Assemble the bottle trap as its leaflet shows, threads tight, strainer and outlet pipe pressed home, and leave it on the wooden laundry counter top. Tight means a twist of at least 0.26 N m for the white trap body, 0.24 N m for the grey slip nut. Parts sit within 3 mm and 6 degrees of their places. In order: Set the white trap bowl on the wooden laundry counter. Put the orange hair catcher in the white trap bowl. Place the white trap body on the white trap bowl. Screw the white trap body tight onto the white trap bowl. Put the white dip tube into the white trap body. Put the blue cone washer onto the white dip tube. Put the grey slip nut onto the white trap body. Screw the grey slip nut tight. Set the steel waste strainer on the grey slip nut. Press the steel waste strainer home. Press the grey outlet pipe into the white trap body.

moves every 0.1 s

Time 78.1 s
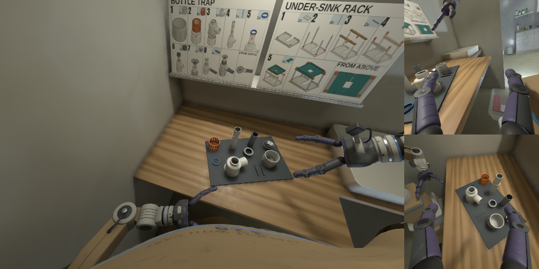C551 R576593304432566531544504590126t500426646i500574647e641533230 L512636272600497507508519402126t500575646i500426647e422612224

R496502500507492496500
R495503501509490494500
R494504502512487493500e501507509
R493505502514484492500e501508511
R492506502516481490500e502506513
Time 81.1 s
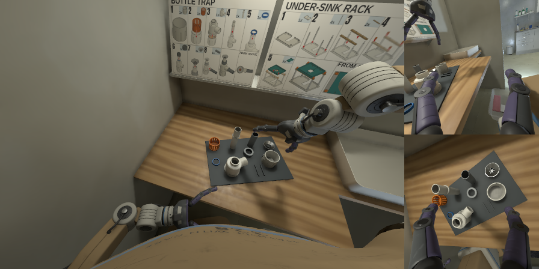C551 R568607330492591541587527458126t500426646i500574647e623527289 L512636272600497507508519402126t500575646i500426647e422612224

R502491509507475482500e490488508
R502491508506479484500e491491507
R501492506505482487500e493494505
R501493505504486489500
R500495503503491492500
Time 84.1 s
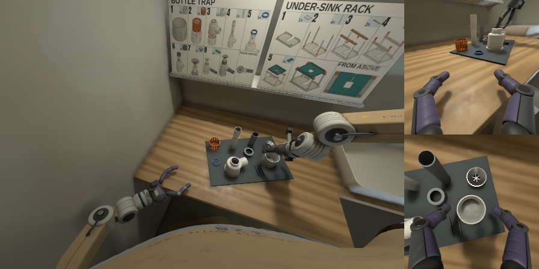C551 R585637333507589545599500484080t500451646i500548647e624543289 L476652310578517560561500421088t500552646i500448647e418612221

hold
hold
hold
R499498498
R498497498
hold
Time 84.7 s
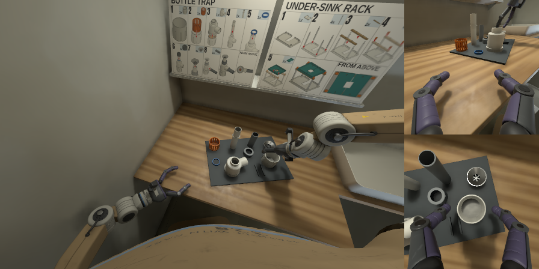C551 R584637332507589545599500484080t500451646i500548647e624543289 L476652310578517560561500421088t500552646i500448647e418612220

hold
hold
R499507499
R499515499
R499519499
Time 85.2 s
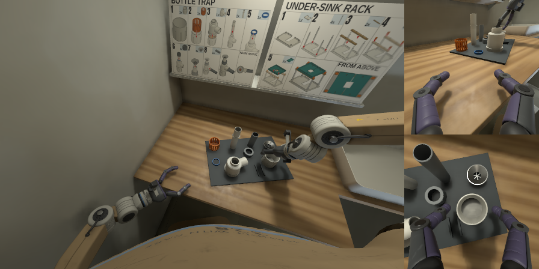C551 R584640332508589545599500484080t500451646i500548647e623544290 L476652310578517560561500421088t500552646i500448647e418612220

R499517499
R500510499
hold
hold
hold
Rt500505500i500494500
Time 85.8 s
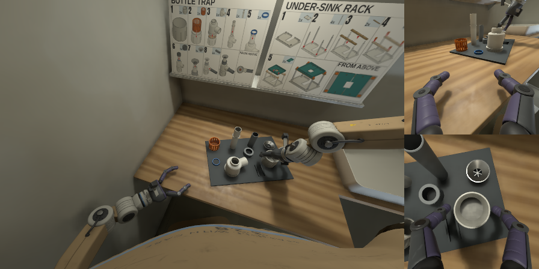C551 R584645332507589545599500484080t500451646i500548647e622547290 L476652310578517560561500421088t500552646i500448647e418612220

Rt500501500i500499500
Rt500509499i500486499
Rt500502500i500496500
Rt500508500i500495500
Rt500508499i500485498
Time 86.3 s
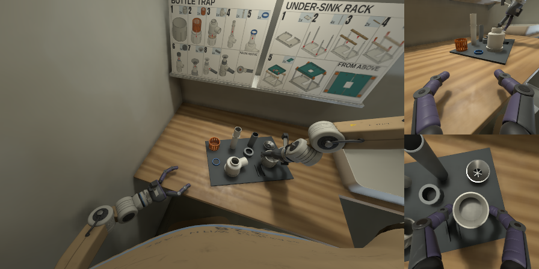C551 R584645332507589545599500484066t500457646i500540647e622547290 L476652310578517560561500421088t500552646i500448647e418612220

Rt500521496i500467491
Rt500529492i500454483
R499496499t500526494i500462488
R499486499500499500500t500523495i500466490
R499473499501498500500t500519497i500471493
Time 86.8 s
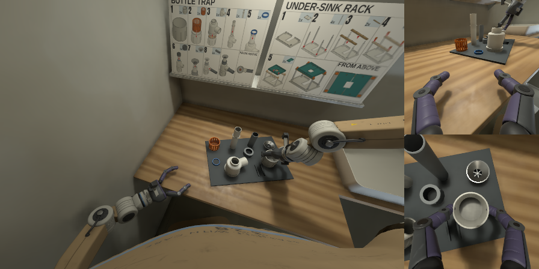C551 R584643332507589545599500484060t500460646i500537646e623546289 L476652310578517560561500421088t500552646i500448647e418612220

R499460499500496499500t500516498i500475495
R498451499500496499500t500514498i500478496
R494446499500495500500t500513498i500479496e504472494
R488449497500494500500i500480496e499470499
R474457495499492499500e486472513
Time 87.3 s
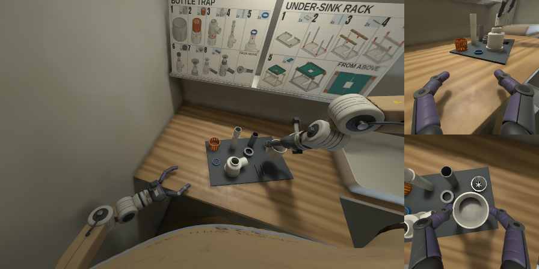C551 R582620332503589546600501493061t500459646i500537646e626534286 L476652310578517560561500421088t500552646i500448647e418612221

R459468493499491499500t500513498
R448482492499489499500
R443492491500488499500
R441498490500487499500 L500499499
R440499490500485500500
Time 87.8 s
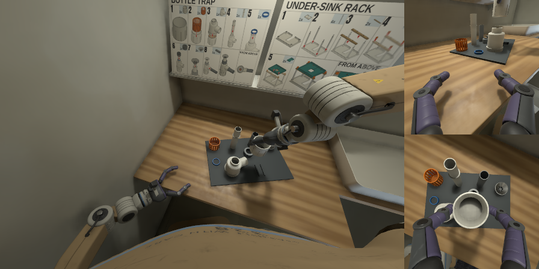C551 R557612328495589546599499512061t500459646i500537646e607526302 L476652310578517560561500421088t500552646i500448647e418612220

R442500490499484500500e453495523
R442499490499484501500
R442499490500484501500
R442499490500484501500
R442499490500484500500
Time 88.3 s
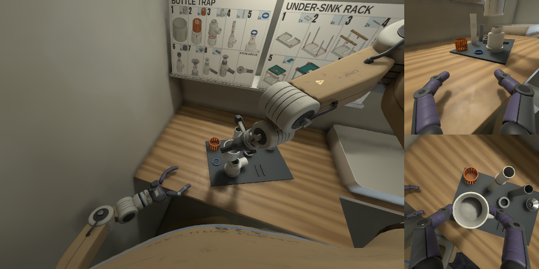C551 R530613324484589542593499537061t500459646i500537646e583525311 L476653310578517560561500421088t500552646i500448647e418612221

R442499490500484500500
R444499490500486501500e459503502
R445502490500487501500e460504500
R448510491500488501500
R454520492500489501500
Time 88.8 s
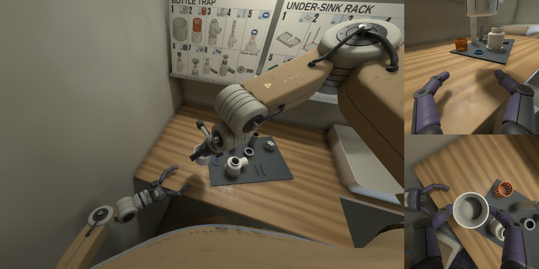C551 R501613320475590537581499559061t500459646i500537646e560528312 L476652310578517560561500421088t500552646i500448647e419612220

R468533495500491501500
R483541497501493501500
R495546498501494501500
R501545499501495501500
R504538500500496501500
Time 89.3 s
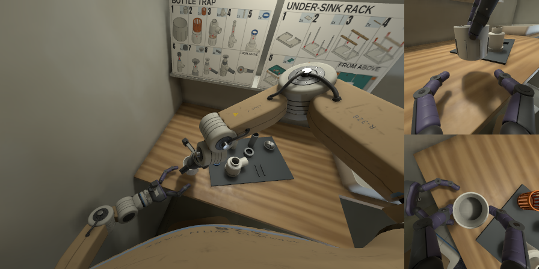C551 R488633318470590533572499570061t500459646i500537646e554545312 L476652310578517560561500421088t500552646i500448647e419612220

R504528500500497501500
R503516500
hold
hold
hold
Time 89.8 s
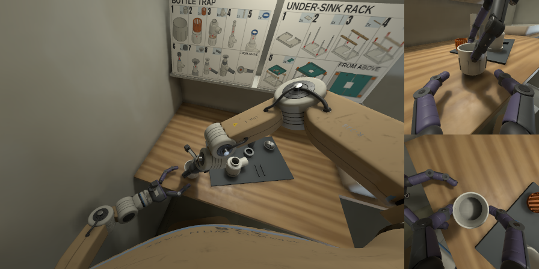C551 R489643318468589532569500572061t500459646i500537646e555550311 L476652310578517560561500421088t500552646i500448647e419612220

hold
R502499499
R503499499
hold
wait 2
R501502500
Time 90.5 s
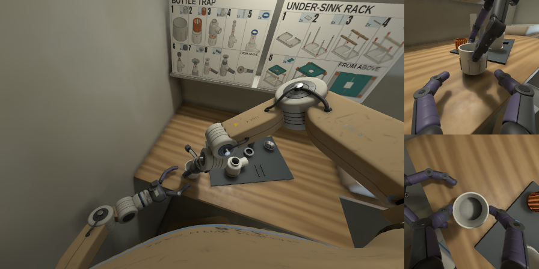C551 R489643318468589531569500572061t500459646i500537646e556550311 L476652310578517560561500421088t500552646i500448647e419612220

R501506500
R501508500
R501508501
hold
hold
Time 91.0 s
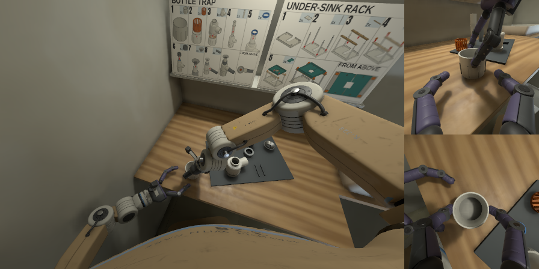C551 R489647319468589531569500572061t500459646i500537646e556553311 L476652310578517560561500421088t500552646i500448647e419612220

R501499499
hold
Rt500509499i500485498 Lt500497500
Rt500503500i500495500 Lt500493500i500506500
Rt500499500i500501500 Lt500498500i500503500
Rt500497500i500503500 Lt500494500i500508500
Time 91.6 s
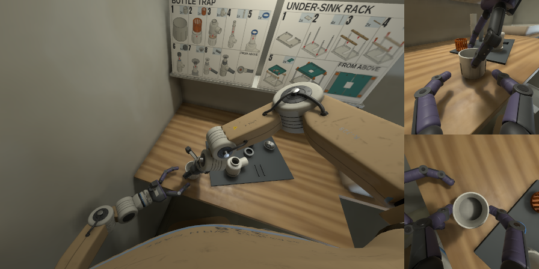C551 R489647319468589532569500572064t500458646i500538647e556553311 L476652310578517560561500421080t500548646i500451647e419612220

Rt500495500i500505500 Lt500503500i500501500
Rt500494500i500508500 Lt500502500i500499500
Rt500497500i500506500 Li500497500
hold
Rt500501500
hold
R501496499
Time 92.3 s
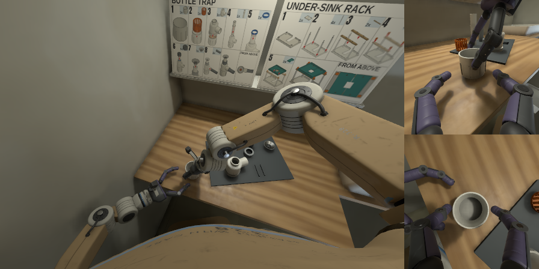C551 R489647319468589531569500572076t500453646i500546647e556553311 L476652310578517560561500421081t500549646i500452647e419612220

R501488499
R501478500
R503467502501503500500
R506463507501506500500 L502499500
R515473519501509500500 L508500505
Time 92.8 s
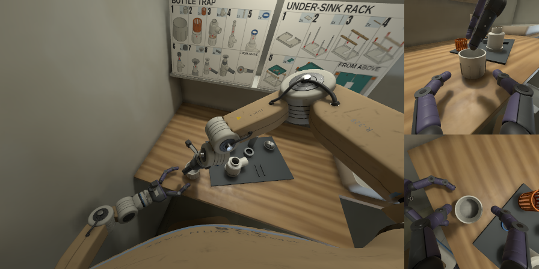C551 R490636320469589534572499569076t500453646i500546647e557545312 L476652310578517560561500421081t500549646i500452647e419612220

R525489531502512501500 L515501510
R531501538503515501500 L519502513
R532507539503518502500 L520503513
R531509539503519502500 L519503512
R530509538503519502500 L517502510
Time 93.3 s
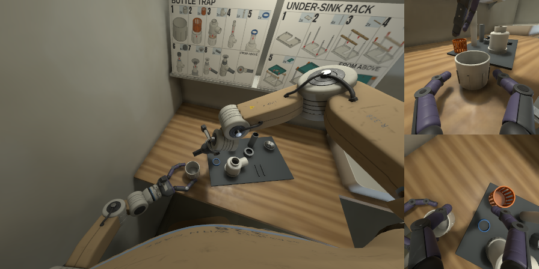C551 R504636339477587544588499547076t500453646i500546647e567545313 L485654316578517560561500420081t500549646i500452647e424612228

R529508536503516501500 L510501506
R527507534503514501500
R521505526502511501500
R515503518502508501500
R508501509
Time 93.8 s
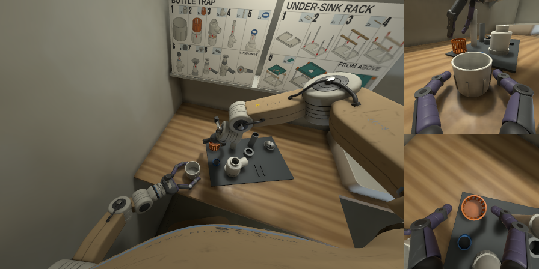C551 R516640354486585551596500526076t500453646i500546647e572549313 L487655318578517560561500421081t500549646i500452647e425612229

R503499503501502500500
hold
hold
hold
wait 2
L501499500
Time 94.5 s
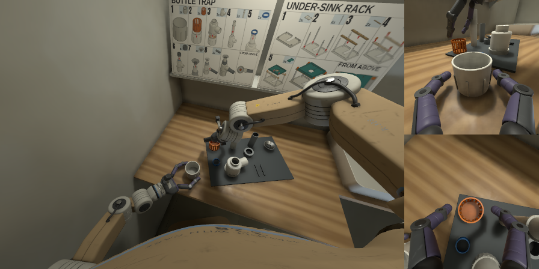C551 R517640355487584552597500525076t500453646i500546647e572549313 L487655318578517560561500421081t500549646i500452647e425612230

R499499498
hold
L500498499
R501498499
R500502499t500503500i500496500 Lt500487500i500511500
R500508499t500512499i500482498
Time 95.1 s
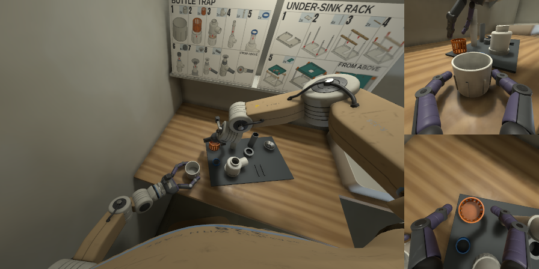C551 R517641355487584552597500525072t500455646i500544647e571549313 L487655318578517560561500421070t500543646i500457647e425612230

R499513499t500504500i500493500 Li500511500
R500513499t500499500i500502500 Lt500493499i500514498
R500509499 Lt500480496i500532492
R500504498 Lt500468490i500547482
Li500546483
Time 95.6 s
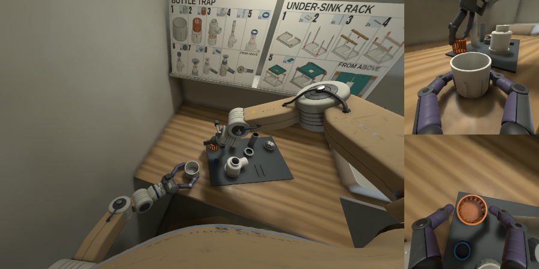C551 R517646355487584552597500525068t500457646i500541646e570553312 L487655318578517560561500421061t500539646i500461646e425612230

Li500545484
Lt500472492i500542486
Rt500505500i500495500 Lt500475494i500538489
Lt500476495i500537490
Rt500505500i500495500 Lt500477495i500536490
Rt500505500i500495500 Lt500478495i500535491
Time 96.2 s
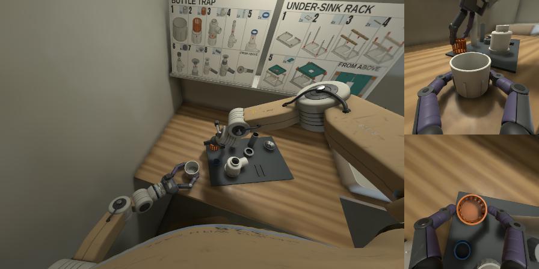C551 R517646355487584552597500525059t500462646i500537646e570553312 L487655318578517560561500421061t500538646i500461646e425612230

Rt500501500i500498500
Rt500509499i500486498
Rt500520495i500470492
Rt500528492i500460486
R500492499500499500500t500524493i500466488
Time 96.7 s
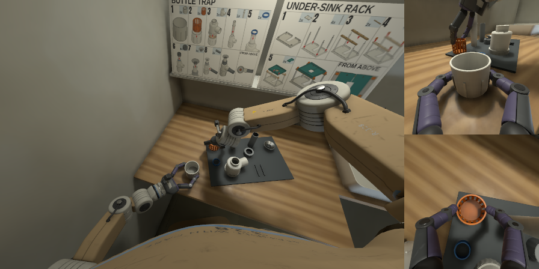C551 R517646355487584552597500525052t500465646i500534646e570553312 L487655318578517560561500421061t500538646i500461646e425612230

R500481499500497500500t500522495i500469491
R497470495500495500500t500518496i500474493
R492462488500493500500t500516497i500477495
R484464476500490500500t500514497i500479495
R475472465500487500500t500513498i500481496e492480501
